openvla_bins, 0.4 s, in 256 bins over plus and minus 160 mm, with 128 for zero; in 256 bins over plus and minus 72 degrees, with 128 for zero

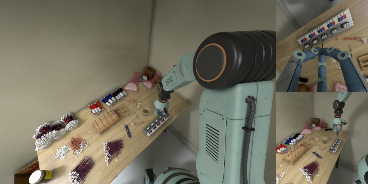R 156 149 717, 4 69 72, -94 -22 26, 0, tips 0 -9 146, 5 3 145, -5 4 145. Base. Camera 796, 0 -66 -76

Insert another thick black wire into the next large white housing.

127 131 129 133 131 126 0 128 128 128 128 128 128 128 128 128 128 128 128
